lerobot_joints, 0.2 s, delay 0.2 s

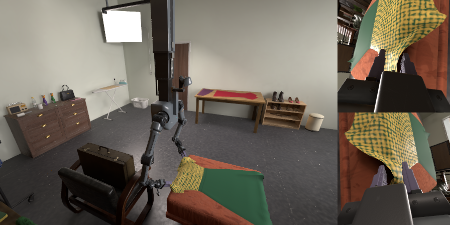R joints -4 40 -106 50 72 27 -6, 139 -268 88, 65 66 -38, 50 0 86, 35. L joints 1 37 -113 57 69 20 -13, 142 203 88, 64 -67 -37, -50 1 -87, 35. Torso joints 359. Base. Camera 616 -1323 1314, -38 85 -37, 92 40 -2
{"right_j1.pos": -4.0, "right_j2.pos": 39.6, "right_j3.pos": -105.9, "right_j4.pos": 49.7, "right_j5.pos": 71.6, "right_j6.pos": 27.3, "right_j7.pos": -5.8, "right_grip.pos": 37, "left_j1.pos": 0.7, "left_j2.pos": 37.1, "left_j3.pos": -112.8, "left_j4.pos": 57.2, "left_j5.pos": 69.3, "left_j6.pos": 19.6, "left_j7.pos": -13.3, "left_grip.pos": 37, "t1.pos": 359.4, "forward.pos": 0.0, "left.pos": 0.0, "turn_left.pos": 0.0}

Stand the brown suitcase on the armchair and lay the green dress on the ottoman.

{"right_j1.pos": -3.1, "right_j2.pos": 54.4, "right_j3.pos": -107.7, "right_j4.pos": 73.3, "right_j5.pos": 69.6, "right_j6.pos": 27.2, "right_j7.pos": -16.8, "right_grip.pos": 48, "left_j1.pos": 3.7, "left_j2.pos": 50.3, "left_j3.pos": -116.8, "left_j4.pos": 79.8, "left_j5.pos": 68.7, "left_j6.pos": 18.5, "left_j7.pos": -23.9, "left_grip.pos": 48, "t1.pos": 359.8, "forward.pos": -0.2, "left.pos": 0.0, "turn_left.pos": 0.0}
